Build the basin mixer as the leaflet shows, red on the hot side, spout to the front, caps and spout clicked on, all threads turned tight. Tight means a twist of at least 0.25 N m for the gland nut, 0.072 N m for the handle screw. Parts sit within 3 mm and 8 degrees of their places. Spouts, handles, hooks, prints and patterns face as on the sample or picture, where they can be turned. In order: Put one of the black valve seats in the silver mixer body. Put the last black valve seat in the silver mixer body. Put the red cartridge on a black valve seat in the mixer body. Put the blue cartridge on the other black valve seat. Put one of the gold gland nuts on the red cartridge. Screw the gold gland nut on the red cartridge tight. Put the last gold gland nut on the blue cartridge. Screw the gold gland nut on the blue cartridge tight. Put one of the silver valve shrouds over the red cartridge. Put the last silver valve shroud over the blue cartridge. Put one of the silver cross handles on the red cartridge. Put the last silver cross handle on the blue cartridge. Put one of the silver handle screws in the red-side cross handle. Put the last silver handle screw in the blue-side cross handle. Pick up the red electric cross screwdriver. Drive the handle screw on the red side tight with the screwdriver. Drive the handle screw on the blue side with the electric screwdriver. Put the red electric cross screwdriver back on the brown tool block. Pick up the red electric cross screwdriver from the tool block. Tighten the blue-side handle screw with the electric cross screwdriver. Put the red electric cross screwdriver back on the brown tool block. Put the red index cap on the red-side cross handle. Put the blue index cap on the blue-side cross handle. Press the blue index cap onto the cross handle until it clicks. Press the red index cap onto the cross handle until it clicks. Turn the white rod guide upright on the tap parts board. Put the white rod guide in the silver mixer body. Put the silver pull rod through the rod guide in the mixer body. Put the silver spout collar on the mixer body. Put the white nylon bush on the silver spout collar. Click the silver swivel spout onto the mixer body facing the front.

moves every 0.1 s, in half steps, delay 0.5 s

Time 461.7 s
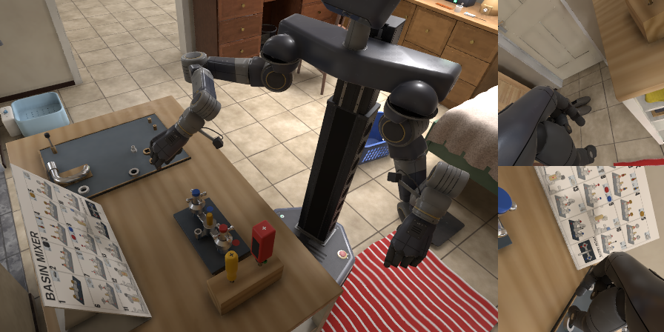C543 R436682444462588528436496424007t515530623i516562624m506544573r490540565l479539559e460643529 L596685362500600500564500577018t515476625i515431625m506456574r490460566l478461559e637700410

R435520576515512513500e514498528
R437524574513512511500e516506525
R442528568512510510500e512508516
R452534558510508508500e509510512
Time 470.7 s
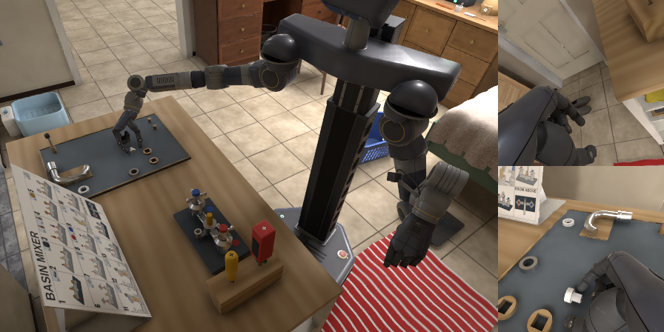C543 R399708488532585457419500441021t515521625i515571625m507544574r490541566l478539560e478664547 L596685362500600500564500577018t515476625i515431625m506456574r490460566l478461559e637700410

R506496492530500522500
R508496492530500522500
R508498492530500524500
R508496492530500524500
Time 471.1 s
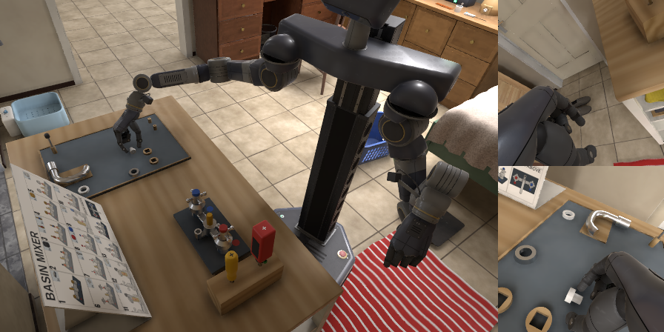C543 R400707487516596478419500441019t514523625i515571625m507544574r490540566l478539560e480658552 L596685362500600500563500577018t515476625i515431625m506456574r490460566l478461559e637700410

R508498492530500522500
R506500492530500522500e484474491
R507500494532500522500
R509500494532500522500
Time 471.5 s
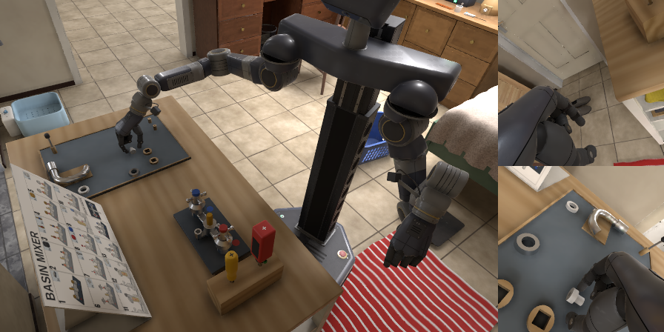C543 R400707487499600501419500441019t514523625i515571625m507544574r490540566l478539560e479652555 L596685362500600500564500577018t515476625i515431625m506456574r490460566l478461559e637700410

R508500492530500524500
R506502492530500524500
R507502494530500522500
R507502494532500522500
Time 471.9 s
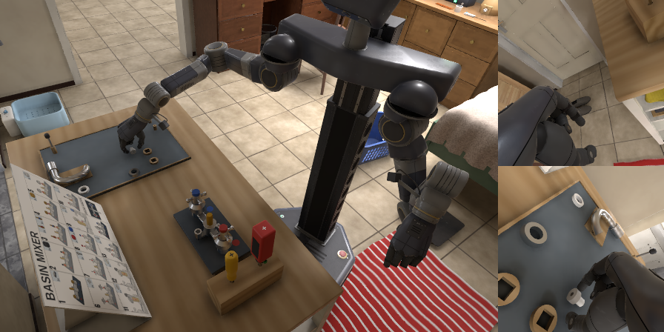C543 R401707486483596523419500441019t514523625i515571625m507544574r490540566l478539560e476646553 L596685362500600500563500577018t515476625i515431625m506456574r490460566l478461559e637700410

R506502492532500524500
R506502492530500524500e475504463
R507500494522500518500e481502469
R503498497512500508500e490502484
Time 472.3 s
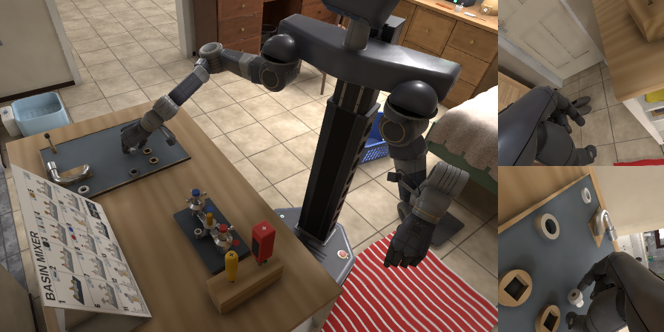C543 R402707485468584544419500441019t514523625i515571625m507544574r490540566l478539560e472647548 L596685362500600500564500577018t515476625i515431625m506456574r490460566l478461559e637700410

hold
hold
hold
hold
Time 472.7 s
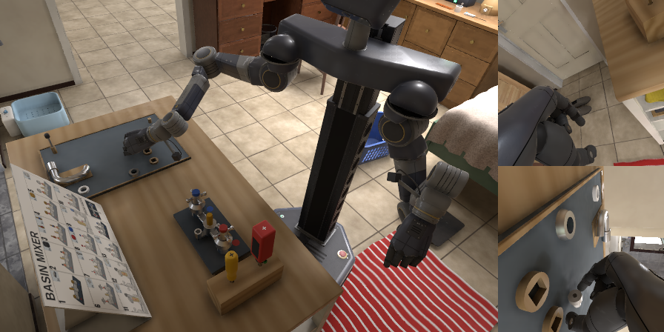C543 R402707484456567560419499441019t514523625i515571625m507544574r490540566l478539560e468648541 L596685362500600500564500577018t515476625i515431625m506456574r490460566l478461559e637700410

hold
R502500502
hold
hold
R502500502
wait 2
R498500500500504502500
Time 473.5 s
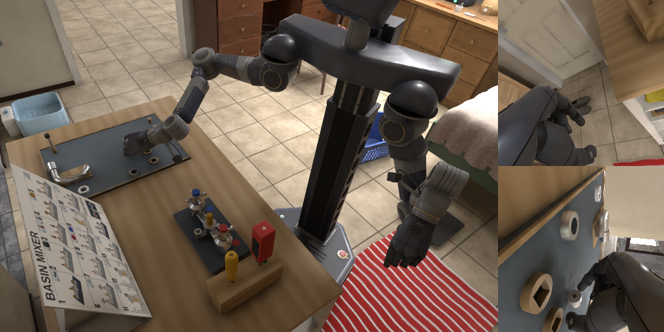C543 R402707484455566561419500441019t514523625i515571625m507544574r490540566l478539560e467649541 L596685362500600500564500577018t515476625i515431625m506456574r490460566l478461559e637700410

R494502499500508502500
R493504497500510500500
R493504497500510500500
hold
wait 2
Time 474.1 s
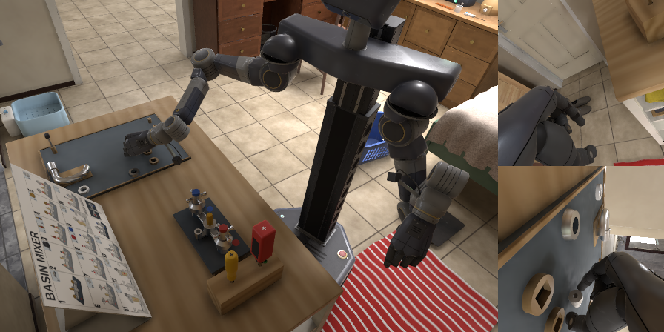C543 R402708484457565562418500443019t514523625i515571625m507544574r490540566l478539560e467649539 L596685362500600500564500577018t515476625i515431625m506456574r490460566l478461559e637700410

hold
Rt501505500i500496500
Ri500495500
Rt500505500i500495500
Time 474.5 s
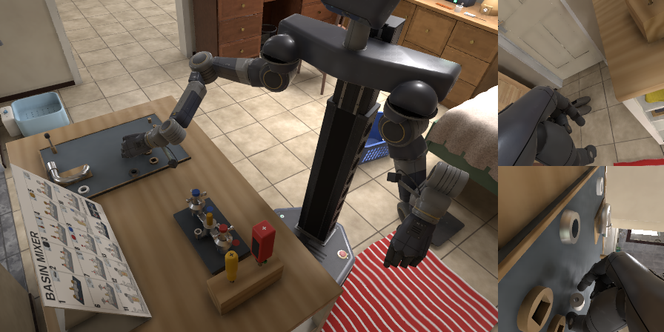C543 R401708484460565564415500447019t514523625i515571625m507544574r490540566l478539560e466651537 L596685362500600500564500577018t515476625i515431625m506456574r490460566l478461559e637700410

Rt500505500i500495500
Rt500505500i500495500
Rt500505500i500495500
Rt500503500
Rt501505498i501495498r500500499
Rt501509497i502491497m500500497r500500497l501500498
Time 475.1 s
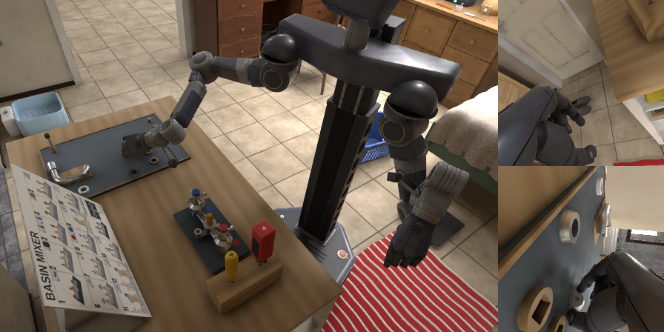C543 R401708484460565564415500447011t515528625i515566625m507544574r490540566l478539560e466651537 L596685362500600500564500577018t515476625i515431625m506456574r490460566l478461559e637700410

Rt501513496i502487496
Rt501513496i502488496m500500497r500500497l501501497
Rm500500497r500500497
Rm500500497l501500497
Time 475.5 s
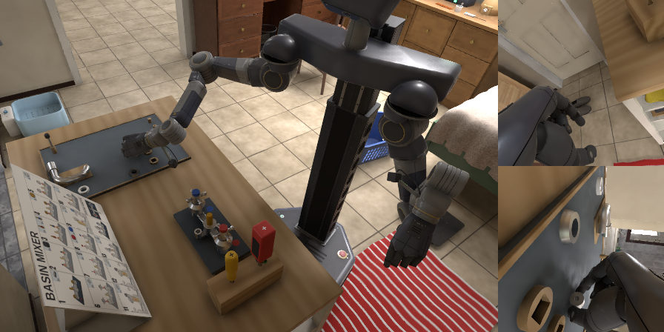C543 R401708484460565564415500447007t515531625i515563626m507544574r490540566l478539560e466651537 L596685362500600500564500577018t515476625i515431625m506456574r490460566l478461559e637700410

Rm500500497r500500497l500500498
hold
R502498500m500500497r500501497l500500498
R502494500
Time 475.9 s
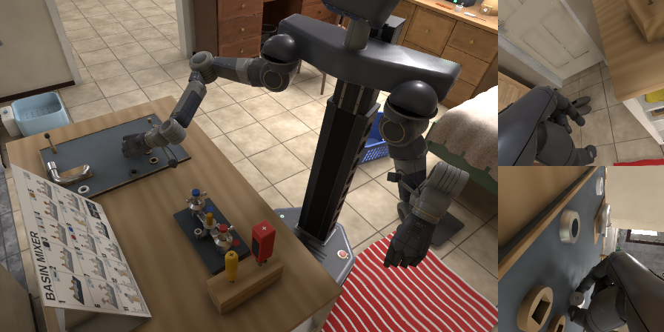C543 R401708484460565564415500447005t515532624i516562625m507544571r490540563l479539557e466651537 L596685362500600500564500577018t515476625i515431625m506456574r490460566l478461559e637700410

R500490500498500498500m500500497r500501497l500501498
R499486504488500492500
R499484506476500485500m500501498r500501498l500501498e515488531
R499484506469500480500e518486535
R499488506467500479500e522496536
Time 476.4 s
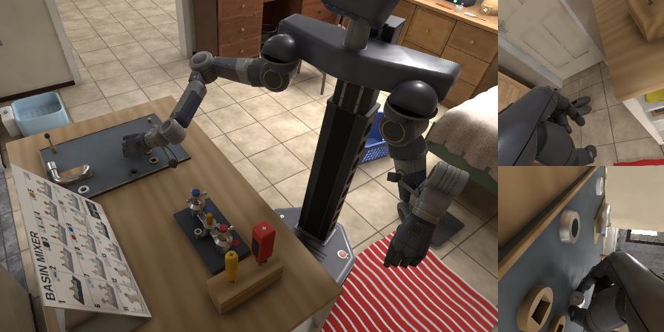C543 R401708484460565564415500447005t515533624i516562625m507544566r490540559l479540554e466650537 L596685362500600500564500577018t515476625i515431625m506456574r490460566l478461559e637700410

R499490506467500479500m500500499r499502499l500501500e522498532
R497488507467500481500
R497484507467500481500
R499484506467500479500
